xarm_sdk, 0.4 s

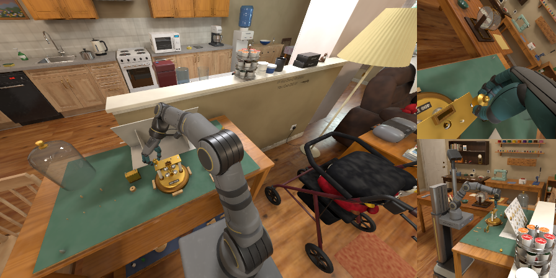R 449 204 184, 0 0 -100, -41 91 0, 16, tips 13 24 104, 20 53 106, 5 52 105. Base. Camera 17 129 659, 68 -27 -68, -37 -93 0
arm.set_servo_cartesian([449.4, 204.4, 183.6, -179.8, -0.2, -155.6])
arm.set_gripper_position(166)
arm.move_thumb(12.9, 24.4, 104.1)
arm.move_index(19.6, 53.3, 105.7)
arm.move_middle(4.9, 52.2, 105.2)
base.move(0.0, 0.0, 0.0)

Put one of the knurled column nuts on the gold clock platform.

arm.set_servo_cartesian([450.1, 206.8, 177.7, -181.2, -0.9, -155.6])
arm.set_gripper_position(11)
arm.move_thumb(13.8, 31.8, 102.0)
arm.move_index(18.9, 48.4, 104.4)
arm.move_middle(5.6, 48.7, 104.2)
